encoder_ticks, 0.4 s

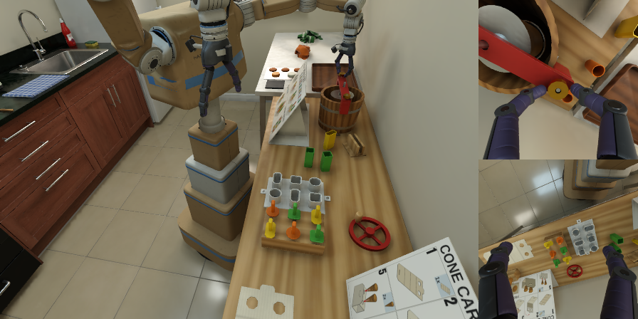R joints 155 32 -131 106 -78 49 60, 342 -299 454, 0 0 -100, 0 100 0, 126, tips 0 -74 146, 0 74 147. L joints 105 49 -122 51 -80 20 57, 428 545 227, 0 0 -100, -83 55 0, 34, tips 0 26 146, 0 -25 147. Torso joints 584. Base. Camera 740 -762 760, -47 60 -65, 82 57 -6
3809,2408,559,3255,1166,2607,2731,126,0,-74,146,0,74,147,3239,2606,664,2626,1143,2279,2701,34,0,26,146,0,-25,147,584,0,0,2048

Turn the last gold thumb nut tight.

3811,2406,558,3252,1164,2610,2728,126,0,-74,146,0,74,147,3241,2602,662,2619,1139,2283,3329,33,0,25,146,0,-24,146,582,0,0,2048
